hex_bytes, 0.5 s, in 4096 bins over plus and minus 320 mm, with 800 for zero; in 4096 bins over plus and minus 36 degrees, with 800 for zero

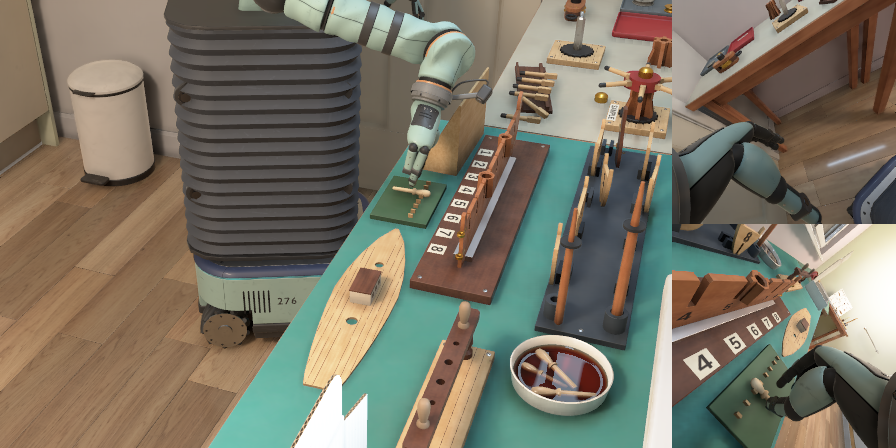R 118 721 1249, -15 99 5, -34 0 -94, 7, tips 12 25 105, 13 53 105, 5 37 62. L 140 784 2097, -23 96 -15, -97 -22 4, 81, tips 13 10 103, 18 -89 104, 3 -90 105. Base. Camera 764, -1 54 84, 100 1 0

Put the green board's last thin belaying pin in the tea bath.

81780487E800800800E95800800800800800800800800800800800800800800800000800800800800800800800800800800800800
